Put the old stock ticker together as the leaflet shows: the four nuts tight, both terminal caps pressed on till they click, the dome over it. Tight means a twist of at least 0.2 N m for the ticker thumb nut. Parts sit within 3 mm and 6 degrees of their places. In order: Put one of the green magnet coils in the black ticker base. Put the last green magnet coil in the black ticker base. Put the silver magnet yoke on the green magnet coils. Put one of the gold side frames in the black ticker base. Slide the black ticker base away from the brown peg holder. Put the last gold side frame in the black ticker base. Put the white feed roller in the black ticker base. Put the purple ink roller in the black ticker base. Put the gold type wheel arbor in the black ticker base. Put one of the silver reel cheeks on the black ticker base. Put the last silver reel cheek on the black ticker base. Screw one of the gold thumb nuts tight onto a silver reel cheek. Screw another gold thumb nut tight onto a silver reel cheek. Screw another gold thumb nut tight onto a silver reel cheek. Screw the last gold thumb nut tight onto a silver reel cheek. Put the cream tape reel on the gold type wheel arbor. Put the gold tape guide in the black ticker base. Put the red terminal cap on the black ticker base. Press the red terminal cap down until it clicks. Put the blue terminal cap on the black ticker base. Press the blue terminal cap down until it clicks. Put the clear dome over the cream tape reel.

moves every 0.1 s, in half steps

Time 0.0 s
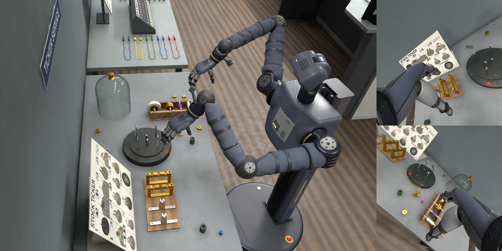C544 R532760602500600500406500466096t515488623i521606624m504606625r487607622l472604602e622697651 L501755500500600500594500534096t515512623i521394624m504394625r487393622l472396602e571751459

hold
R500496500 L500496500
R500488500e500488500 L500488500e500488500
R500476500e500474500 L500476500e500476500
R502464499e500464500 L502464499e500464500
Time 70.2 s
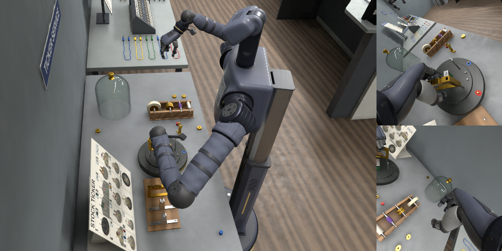C544 R486743634500600500410500456023t515521624i515573625m507544574r490540566l479539559e578725658 L485791514499600500501500400016t515475625i520444622m502443622r488453571l479461559e506737414

L490486491499522498500i501499501m502510494r500501501
L493486492502518499500i501498501m500507496r500502500
L493486494503514501500i501497500m501505497r501503499
L494486496i501497500m501504497r501503498
L497486497i501497500m501502498r501504495
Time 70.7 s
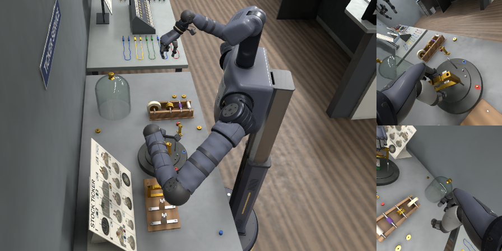C544 R486743634500600500410500456023t515521624i515573625m507544574r490540566l479539559e578725658 L483790514500600499486499401020t515475625i522437624m505442622r489456571l479461559e503735416

Li501497501m500500499
L499494498i501497501m500499500
Li501497501m500498500
Li501497501m501498501r500501499
L500502500i500499500m501497500e497494499
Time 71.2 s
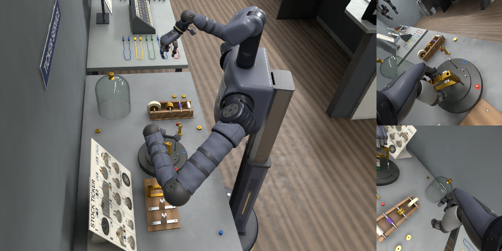C544 R486743633500600500410500456023t515521624i515573625m507544574r490540566l479539559e578725658 L483789513500600500486500401025t515475625i524433625m505438623r490459567l479461559e503735416

L500508500m501497501
L500510500500500500500m500498500
L500510500m500499500
L502510499m500499500
L502510499
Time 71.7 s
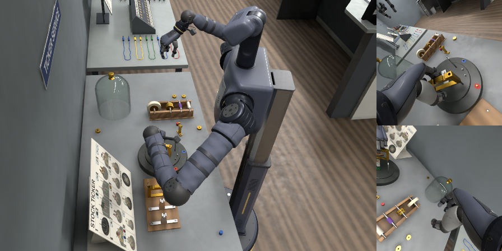C544 R486743633500600500410500456023t515521624i515573625m507544574r490540566l479539559e578725658 L483792514500600500486500401028t515475625i523431625m506432625r490460567l479461559e503735416

L500510500
L500508500
L502508499i500501500
L499510498
L499510498
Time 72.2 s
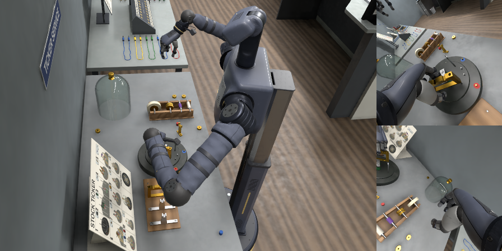C544 R486743633500600500410500456023t515521624i515573625m507544574r490540566l479539559e578725658 L483795514500600500486500401029t515475625i524431626m507431625r490460567l479461559e503737416

L500508500
L500508500i500502500
L501508497
L501508497m500503500
L499510498m499503499
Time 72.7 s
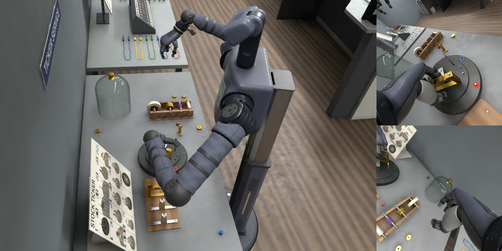C544 R486743633500600500410500456023t515521624i515573625m507544574r490540566l479539559e578725658 L483798514500600500486500401029t515475625i524431626m507430626r490460567l479461559e504738417

L499510498i500503499
L499508498
L499508498m500503499
L499508498m500503499
hold
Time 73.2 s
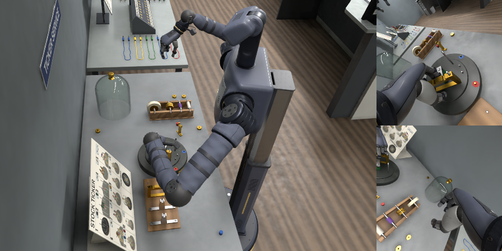C544 R486743633500600500410500456023t515521624i515573625m507544574r490540566l479539559e578725658 L483801514500600500486500401029t515475625i524431625m506431626r490460567l479461559e504739417

hold
L499498498m500504499
L499500498
L500502500t500502500i499500500m500501499
L501500504500504500500
L504498509500506500500t500503500i499498500m500499499
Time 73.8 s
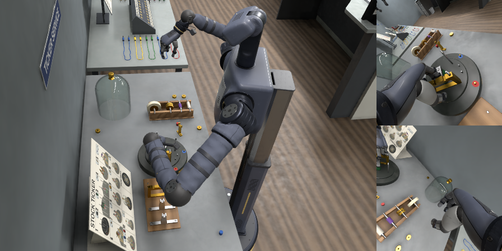C544 R486743633500600500410500456023t515521624i515573625m507544574r490540566l479539559e578725658 L483802514500600500484500401031t515477625i523431626m506431625r490460567l479461559e504740418

L505494513502508499500i500497499m500498499
L505494513502508499500m500498499
L504494509500506500500t500501500i501498500m500498500
L502494506
L501486504m500499501
